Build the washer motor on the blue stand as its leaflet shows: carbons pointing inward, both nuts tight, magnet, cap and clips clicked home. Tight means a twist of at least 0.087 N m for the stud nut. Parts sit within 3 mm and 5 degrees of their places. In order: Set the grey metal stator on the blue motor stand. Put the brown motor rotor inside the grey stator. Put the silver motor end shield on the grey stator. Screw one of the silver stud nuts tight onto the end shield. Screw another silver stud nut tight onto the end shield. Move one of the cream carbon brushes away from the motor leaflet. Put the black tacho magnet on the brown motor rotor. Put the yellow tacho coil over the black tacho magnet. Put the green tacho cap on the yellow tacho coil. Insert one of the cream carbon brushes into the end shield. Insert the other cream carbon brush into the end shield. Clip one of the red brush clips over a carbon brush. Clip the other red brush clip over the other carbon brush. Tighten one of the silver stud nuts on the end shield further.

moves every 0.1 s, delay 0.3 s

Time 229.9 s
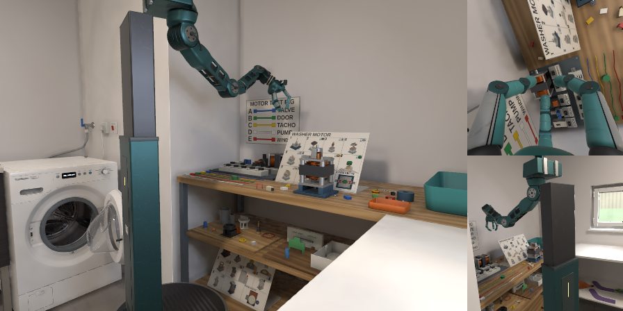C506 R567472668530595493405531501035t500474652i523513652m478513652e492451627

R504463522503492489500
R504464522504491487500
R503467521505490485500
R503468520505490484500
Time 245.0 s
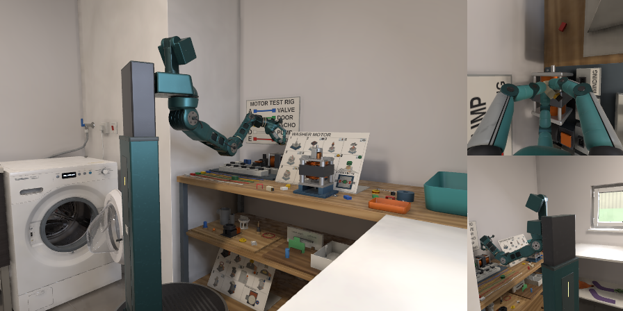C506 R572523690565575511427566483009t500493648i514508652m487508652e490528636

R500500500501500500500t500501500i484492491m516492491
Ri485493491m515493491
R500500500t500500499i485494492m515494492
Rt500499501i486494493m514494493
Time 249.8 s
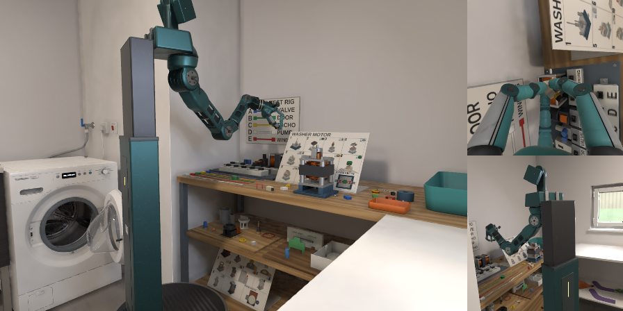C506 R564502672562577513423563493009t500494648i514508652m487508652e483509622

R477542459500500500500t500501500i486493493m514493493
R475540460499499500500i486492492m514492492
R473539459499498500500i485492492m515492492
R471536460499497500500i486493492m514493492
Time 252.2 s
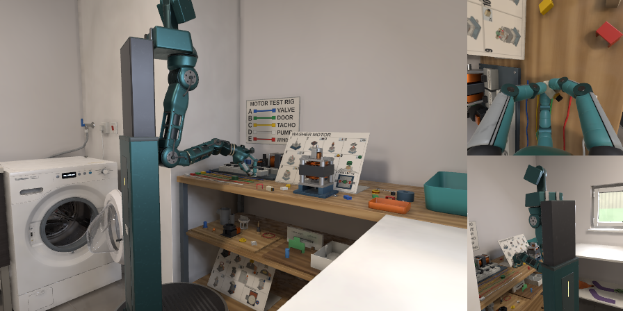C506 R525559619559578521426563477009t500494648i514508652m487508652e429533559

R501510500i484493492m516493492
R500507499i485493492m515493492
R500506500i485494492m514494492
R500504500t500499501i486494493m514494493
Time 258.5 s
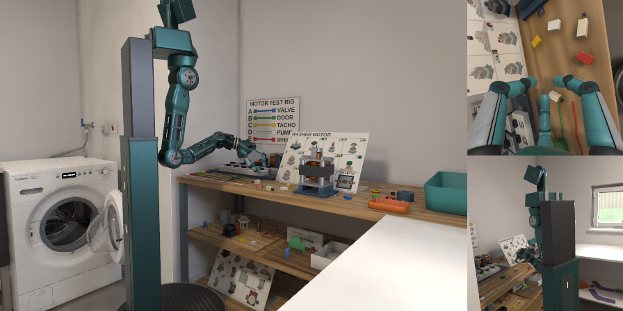C506 R531551607562578509421562502032t500476652i521512652m479512652e432534562

R500500499500501500500 B500500458
B500500453
B500500448
B500500443
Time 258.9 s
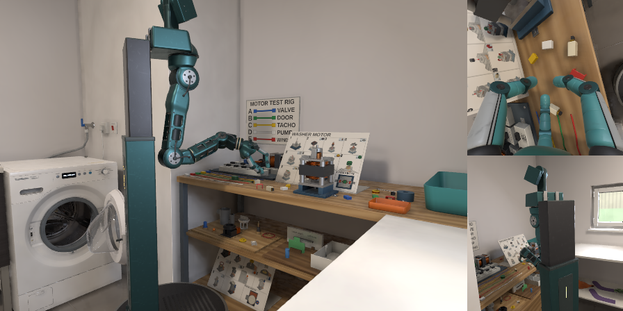C506 R535551597562578503422562510032t500476652i521512652m479512652e431534562

B500500439
B500500435
B500500431
R500499499 B500500427
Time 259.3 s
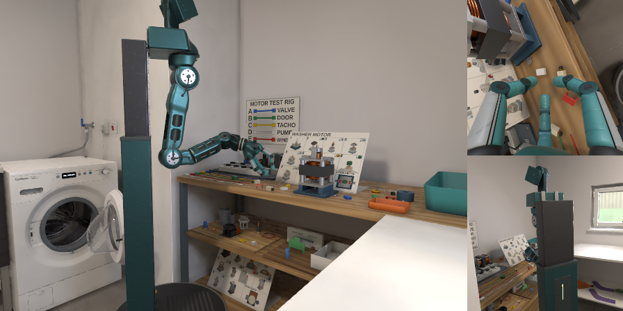C506 R539551580562578493425562522032t500476652i521512652m479512652e431534561

B500500424
B500500421
B500500419
B500500416
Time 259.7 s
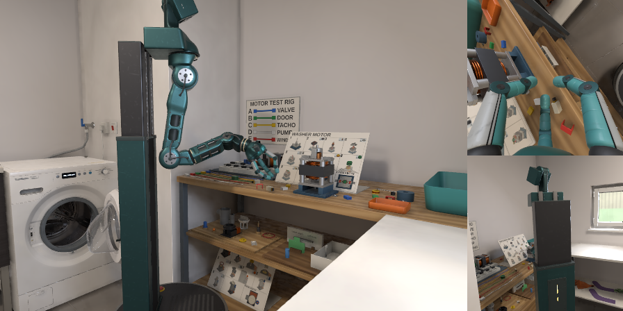C506 R540551557559578481431562537032t500476652i521512652m479512652e431534561

B500500414
B500500412
B500500410
B500500410
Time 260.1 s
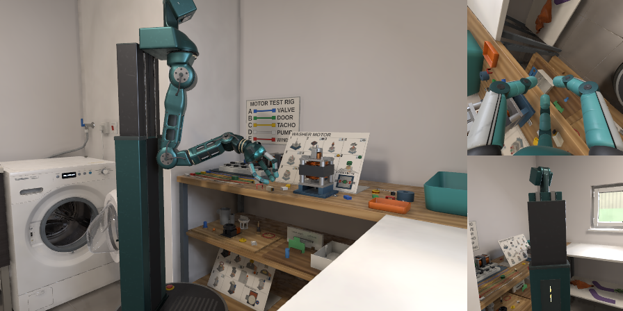C506 R535551531553578467441562552032t500476652i521512652m479512652e430534560

B500500409
B500500409
B500500408
B500500409
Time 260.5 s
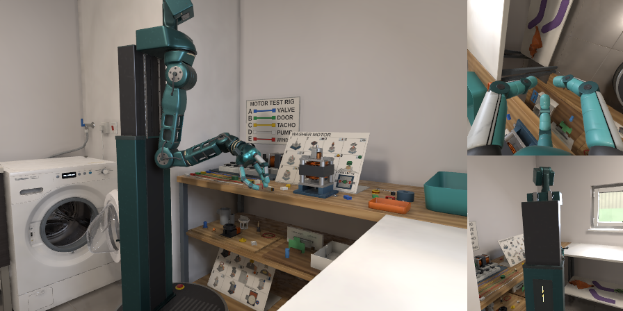C506 R523551504543578455456562565032t500476652i521512652m479512652e429534559

B500500409
B500500411
B500500412
B500500415
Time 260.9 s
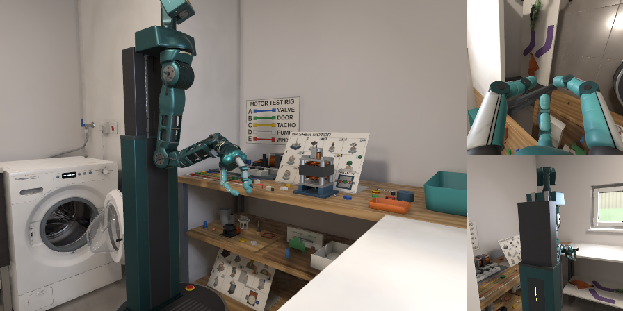C506 R504551481530578445475562574032t500476652i521512652m479512652e428534559

B500500416
B500500419
B500500422
B500500426
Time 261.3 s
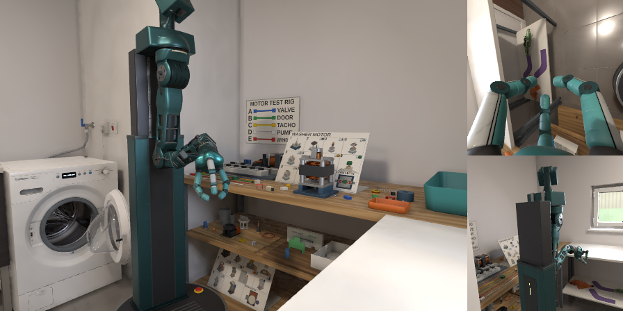C506 R482551465516578440494562578032t500476652i521512652m479512652e427534559

B500500430
B500500433
B500500437
B500500441
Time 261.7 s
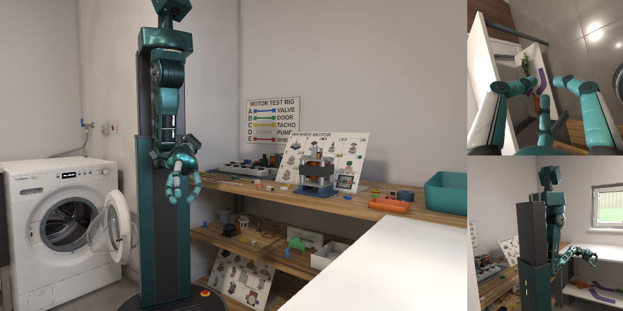C506 R459551455502578438512562578032t500476652i521512652m479512652e426534559

B500500446
R501500500 B500500450
B500500455
B500500460
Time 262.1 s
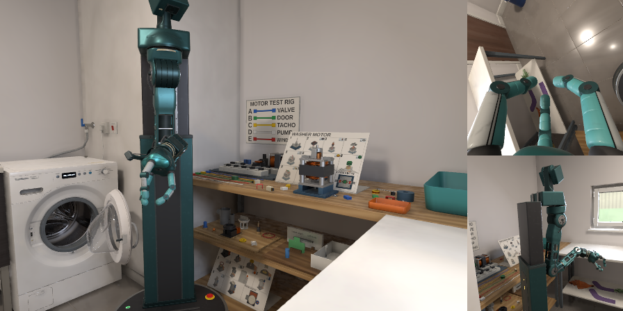C506 R439551451491578438525562574032t500476652i521512652m479512652e425534559

B500500466
B500500471
B500500476
B500500482
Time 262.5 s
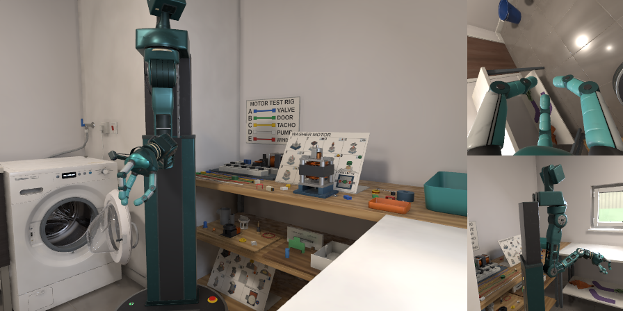C506 R425551451483578440534562571032t500476652i521512652m479512652e425534559

R501500500 B500500488
B500500493
hold
hold
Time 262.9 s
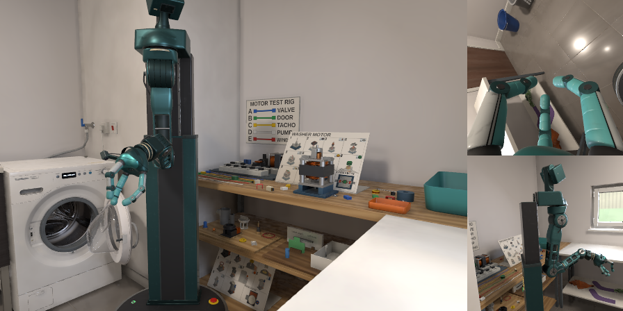C506 R418551451479578441539562568032t500476652i521512652m479512652e424534560

hold
B501500501
B503500505
B506500512
B510500520
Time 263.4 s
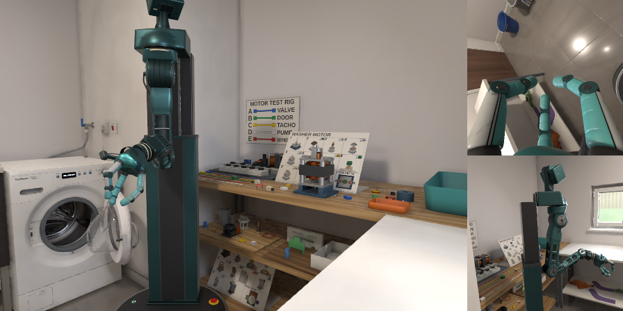C506 R417551451479578441539562568032t500476652i521512652m479512652e424534560

B514500526
B518500532
B521501538
R501500499 B524501544
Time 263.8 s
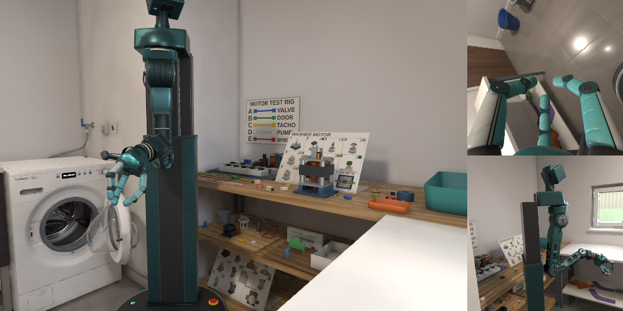C506 R420551449480578441537562569032t500476652i521512652m479512652e424534557

B527501549
B530501554
B532502560
B535502565
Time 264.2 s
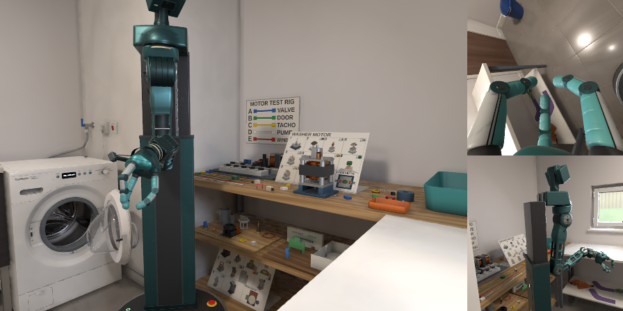C506 R433551440487578439530562573032t500476652i521512652m479512652e426534549

B538502568
R501500500 B541503572
B542503577
B544503579
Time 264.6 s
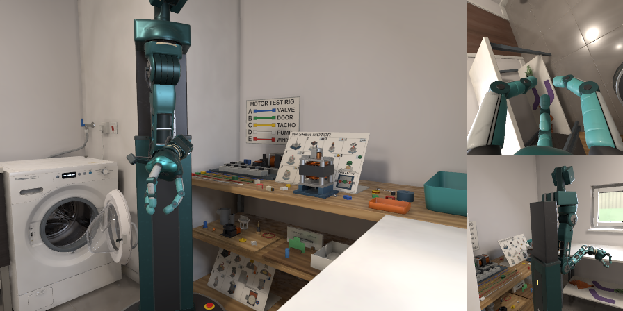C506 R455551430497578438517562577032t500476652i521512652m479512652e429534535

B545503580
B547504585
B547504587
B548504587
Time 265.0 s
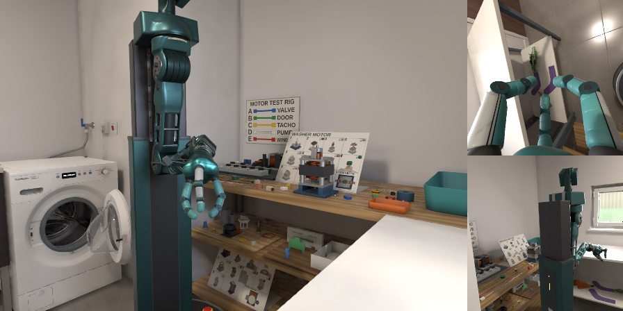C506 R485551422511578438501562579032t500476652i521512652m479512652e437534519

R501500501 B549504587
B550504589
B550505589
B550505589
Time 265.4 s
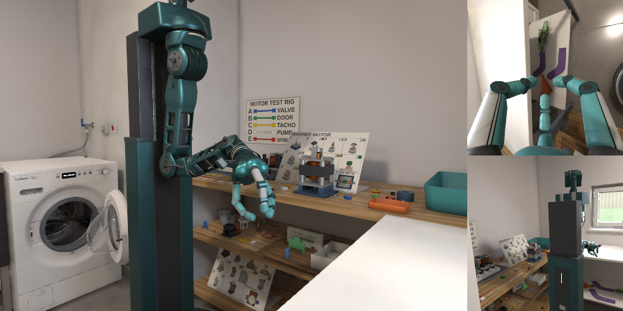C506 R521551421525578443481562576032t500476652i521512652m479512652e450534504

B549504587
B547504584
B546504584
B546504582
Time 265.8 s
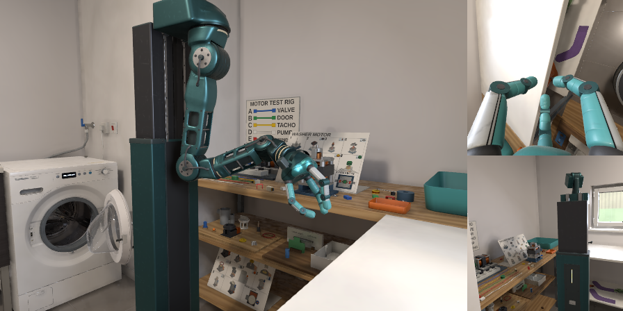C506 R558551430539578452462562569032t500476652i521512652m479512652e468534491

B544504578
B542504575
B540504572
R499500500 B538503567
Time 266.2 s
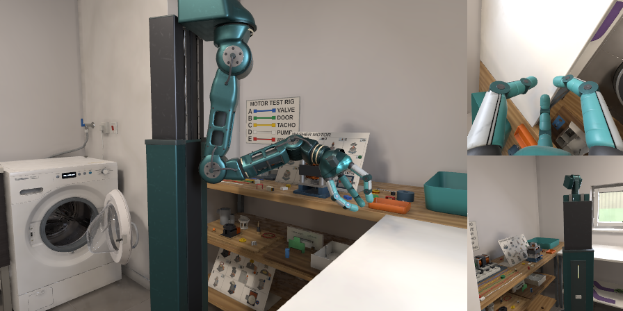C506 R589551446550578463446562557032t500476652i521512652m479512652e487534484

R499500500 B535503561
B533503557
B531502554
B527502547
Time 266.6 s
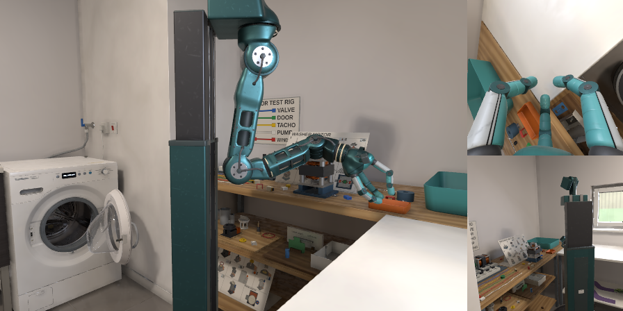C506 R612551466557578474435562545032t500476652i521512652m479512652e504534481

B524502542
B520502536
R499499499 B517502530
B514501523
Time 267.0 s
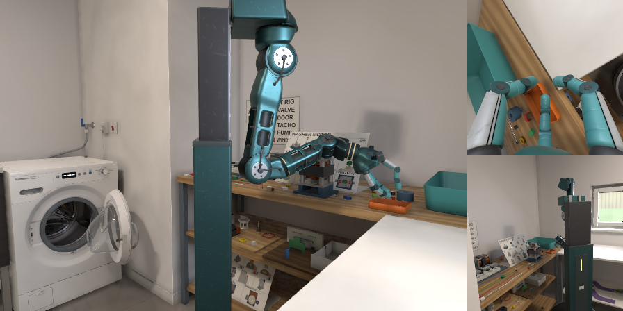C506 R627551485560578484429562534032t500476652i521512652m479512652e518534482

B511501518
R500500499 B507501512
hold
hold
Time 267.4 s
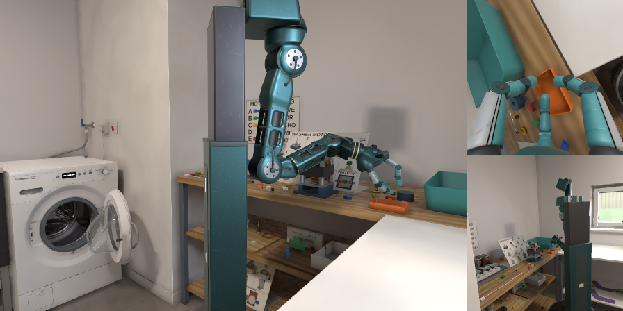C506 R633551496561578489426562527032t500476652i521512652m479512652e525534484

hold
hold
hold
hold
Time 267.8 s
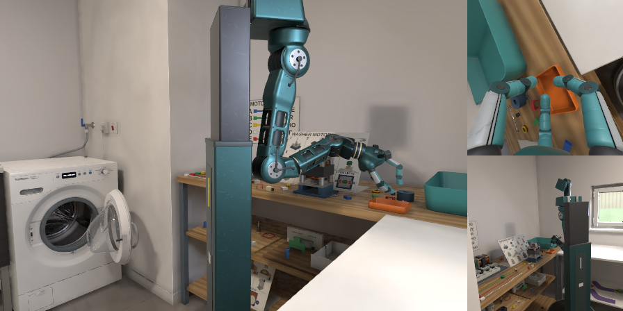C506 R635551498562578490426562525032t500476652i521512652m479512652e527534484

hold
hold
R508501506502503504500 B500500500
R518503513505505508500
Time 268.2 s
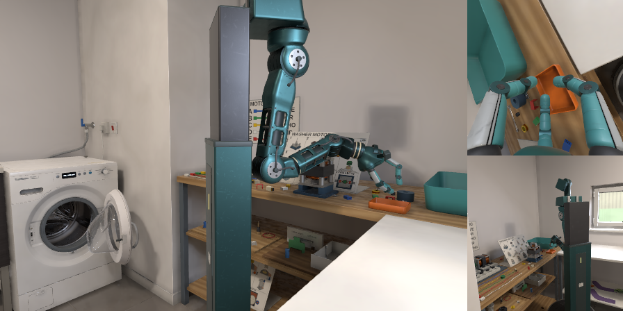C506 R635551499562578491426562525032t500476652i521512652m479512652e527534484

R526504523506506512500
R530504531507505514500
R532503540506501516500
R533503546504498517500
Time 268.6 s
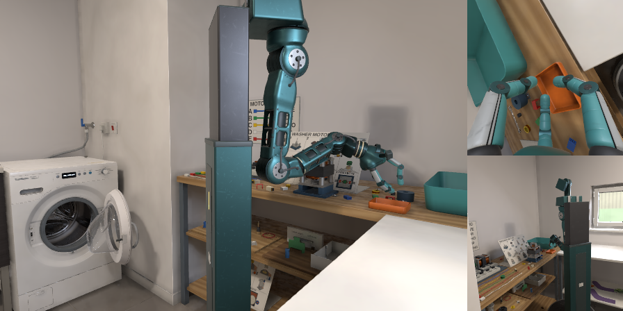C506 R638551501557581491424557530032t500476652i521512652m479512652e534535487

R533501550502495516500
R533500553502492516500
R532498553501490515500
R530496552500489514500
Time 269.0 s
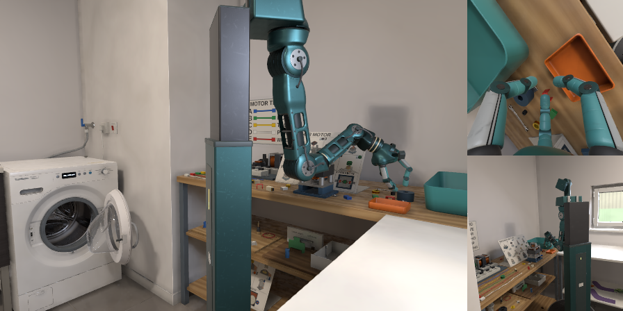C506 R650554517538592496414537536032t500476652i521512652m479512652e559533499

R527496550499487513500
R524498547499487511500
R519502541500488509500
R514506533500490507500
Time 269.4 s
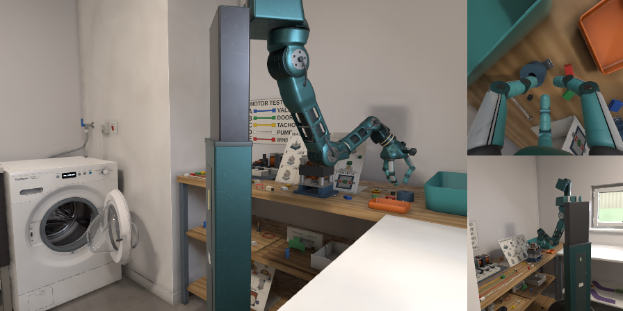C506 R663553539517599500404517524032t500476652i521512652m479512652e582522513

R509512522500493504500
R505517513500496502500
R502521505501498501500
R500520501
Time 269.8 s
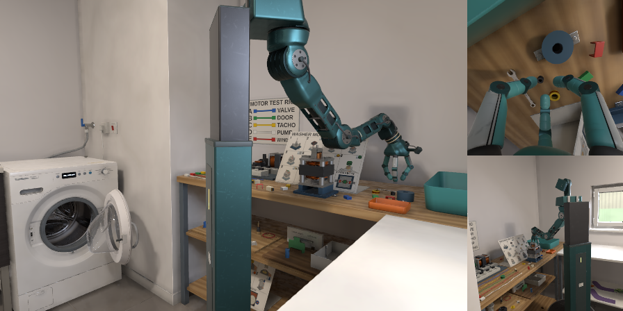C506 R670554556502600500400502507032t500476652i521512652m479512652e596508523

R500513499
hold
R500500500
hold
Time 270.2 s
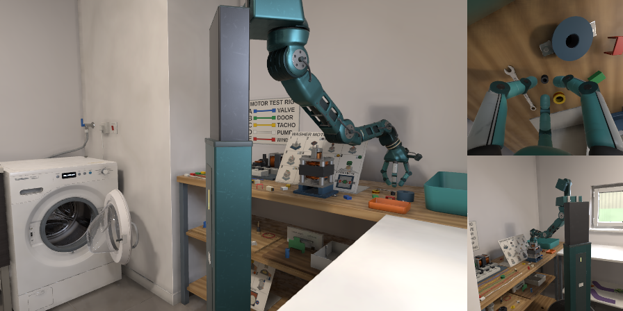C506 R671561559499600500400499503032t500476652i521512652m479512652e598505525

hold
hold
hold
hold
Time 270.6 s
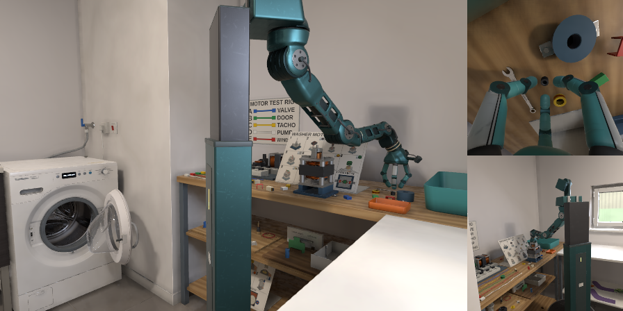C506 R671563559500600500400500503032t500476652i521512652m479512652e598505525

R499503503
R498507506
R499509505
R500511502
R500512500
R500512499
R500509500
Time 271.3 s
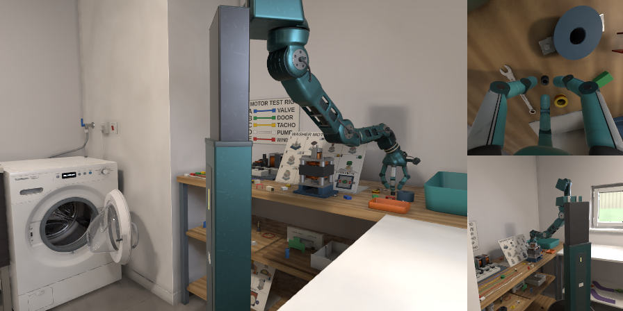C506 R671565561500600500400500503032t500476652i521512652m479512652e598505526

R500505500
R500502500
hold
hold
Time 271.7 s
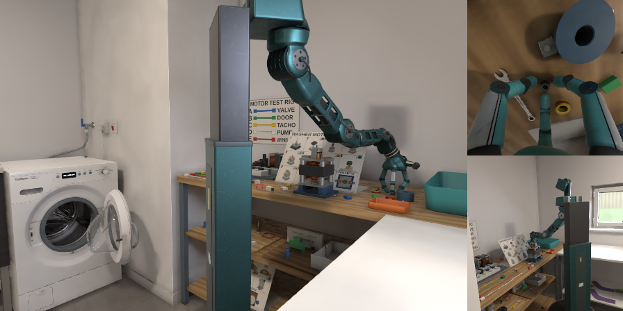C506 R671570561500600500400500503032t500476652i521512652m479512652e598504526

R500500500
Rt500502500i498499500m502499500
Rt500505500i496498500m504498500
hold
Rt500505500i496498500m504498500
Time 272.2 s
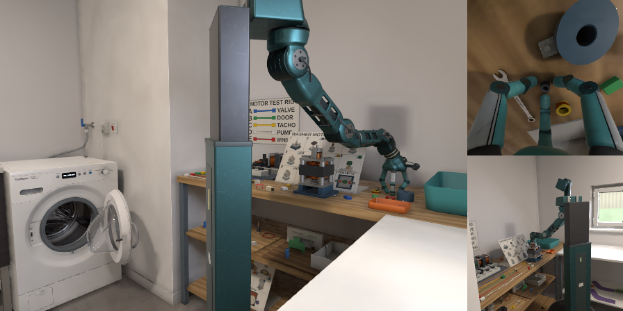C506 R671570561500600500400500503032t500476652i521512652m479512652e598504526

Rt500505500i496498500m504498500
Ri496498500m504498500
Rt500505500i496498500m504498500
Rt500505500i496498500m504498500
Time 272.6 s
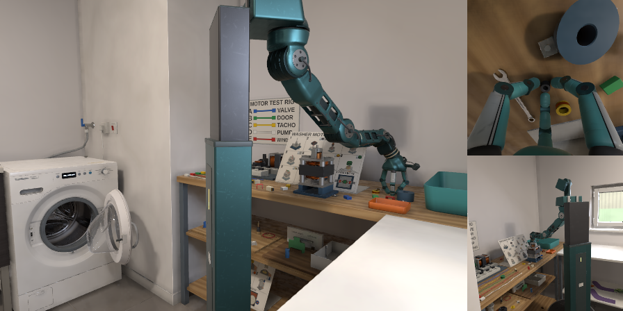C506 R671570561500600500400500503022t500481652i517510652m483510652e598504526

Rt500505500i498499500m504498500
Rt500501499m501499499
Rt500504497i493496496m506497496
Rt500508495i488493493m511494493
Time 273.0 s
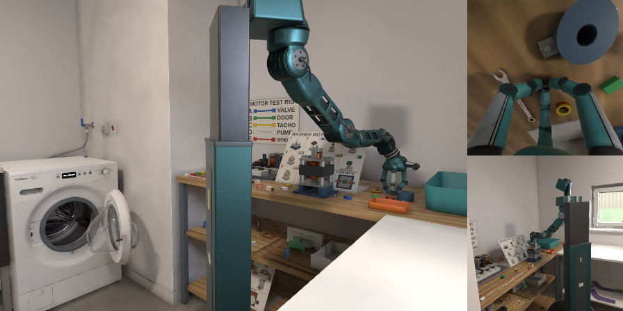C506 R671570561500600500400500503014t500486653i514508653m486508653e598504526

Rt500511494i486492491m513492492
Rt500511495i487492493
Rm512493494
hold
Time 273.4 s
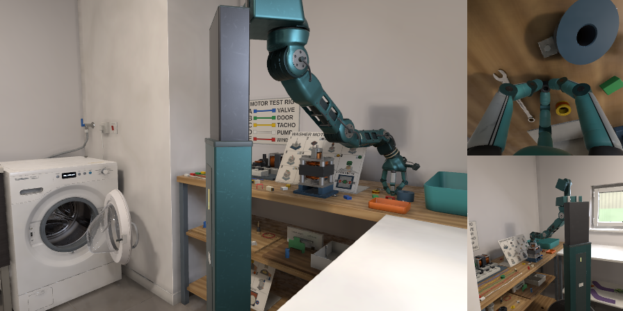C506 R671570561500600500400500503012t500487652i513508652m488507651e598504526

Rt500509496i489493494m510494495
Rt500507497i491495495m508496496
R500496500e499497500
R500490500e499491500
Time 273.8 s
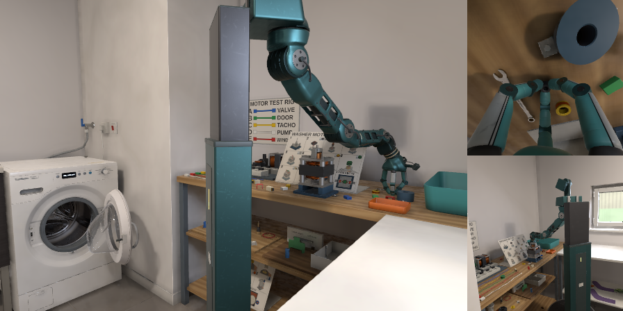C506 R671570561500600500400500503011t500487652i513507652m488507652e598504526

R500484500e499484500
R500478500e499481500
R500474500e499481499
R500476500e499481499
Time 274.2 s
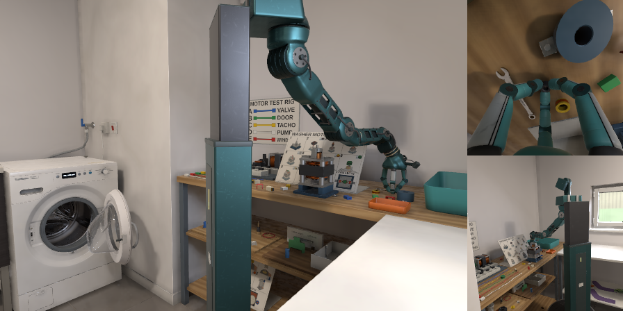C506 R671567561500600500400500503012t500487652i513508652m488507652e598503526

R500480500e499480500
R500481500e500480500
R500481500e500480500
R500480500e499480500
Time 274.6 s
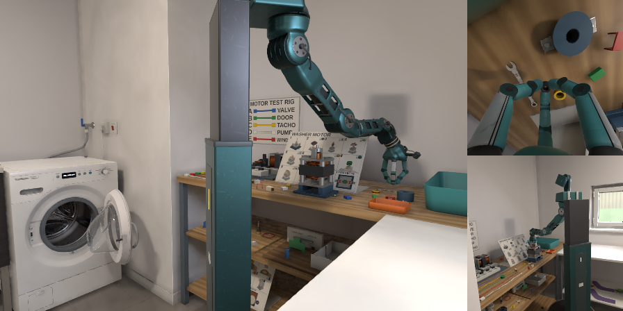C506 R671558561500600500400500503012t500487652i513508652m488507652e598495526

R500480500e499480500
R500480500e499480500
R500480500e499480500
R500480500e499480500
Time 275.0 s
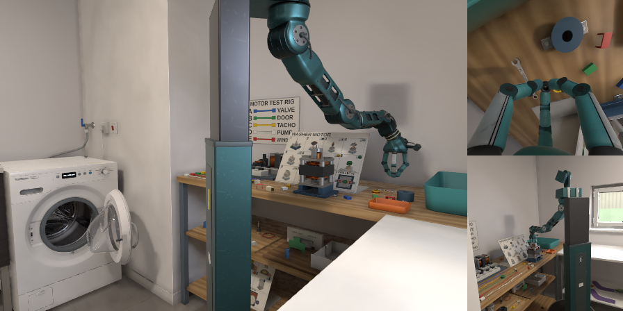C506 R671549561500600500400500503012t500487652i513508652m488507652e598487526

R500480500e499480500
R500481500t500508496i492494495m507495496e500480500
R500481499i492494495e500480500
R500483499i492494495e500479500
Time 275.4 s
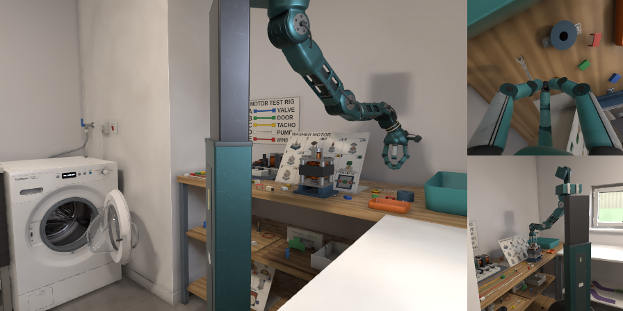C506 R671541561500600500400500503012t500487652i513508652m488507652e598478526

R500487500i492494495e500480500
Ri492493495e500488500
Ri492493495
Ri492493495
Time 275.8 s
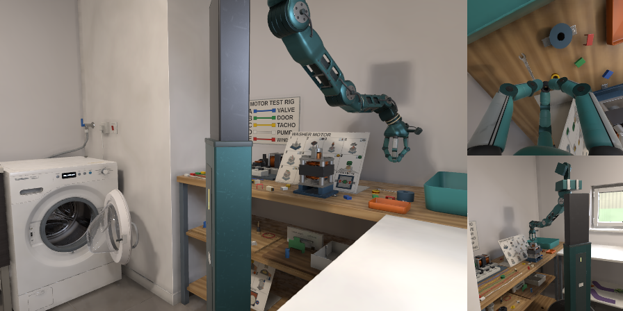C506 R671534561500600500400500503012t500487652i513508652m488507652e598470526

Ri492493495
Ri492493495
R498499500i492493495
R488497502498499502500i492493496
